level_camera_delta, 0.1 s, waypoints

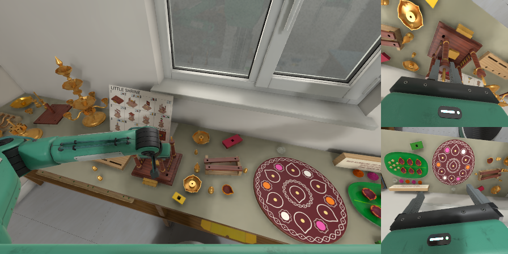R 587 256 259, 0 100 0, -100 0 0, 110. L -133 582 363, 0 95 30, -100 0 -1, 24. Base. Head 0 47. Camera 774, 0 73 68, 100 0 0

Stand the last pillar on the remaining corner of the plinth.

R500500500500500500500 L511505499499501500476 B500500500 E500500
